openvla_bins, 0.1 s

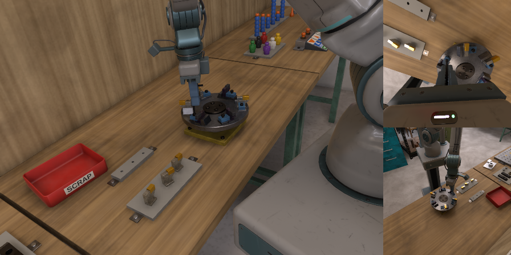R 10 -74 821, 12 83 54, 7 -55 83, 4. Base. Camera 525, -10 -83 -55

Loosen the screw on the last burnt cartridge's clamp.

127 127 129 124 91 104 0 128 128 128
